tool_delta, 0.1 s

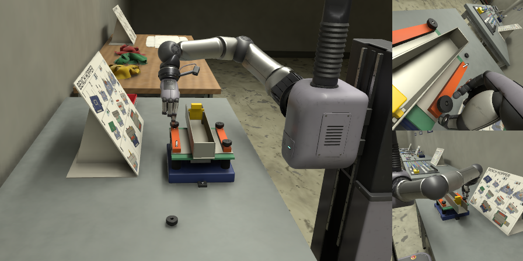R -54 398 1055, 0 100 2, 6 2 -100, 19, tips 13 17 105, 13 61 105, 5 37 62, -9 34 55. Base. Camera 522, 1 38 92, 100 -4 0

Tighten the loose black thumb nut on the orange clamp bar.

R503502507498499422501t500500500i501500500m500500499r500500500 B500500500
